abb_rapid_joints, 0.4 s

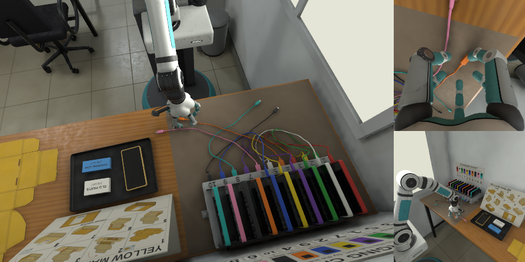R joints 2 19 116 10 43 -148, 537 15 846, 5 11 -99, -76 65 4, 62, tips 0 -39 147, 37 -12 147, 23 32 147, -23 31 147, -37 -12 147. Torso joints 564. Base. Camera 921 6 1599, -39 5 -92, 18 98 -2
MoveAbsJ [1.7,18.6,116.2,9.8,43.0,-148.1], vmax, fine, tool0;
g_MoveTo 61.8;
Set_thumb [0.0,-39.2,146.8];
Set_index [37.3,-11.7,146.8];
Set_middle [22.8,31.5,146.9];
Set_ring [-22.5,31.2,146.8];
Set_little [-36.9,-12.1,146.7];
Set_torso [564.3];
Set_base [0.0,0.0,0.0];

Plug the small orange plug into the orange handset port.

MoveAbsJ [1.7,19.7,116.4,10.0,41.7,-148.3], vmax, fine, tool0;
g_MoveTo 61.7;
Set_thumb [0.0,-39.2,146.3];
Set_index [37.6,-12.0,146.4];
Set_middle [23.6,32.1,146.1];
Set_ring [-22.8,31.8,146.7];
Set_little [-36.8,-12.1,146.7];
Set_base [0.1,0.2,0.0];
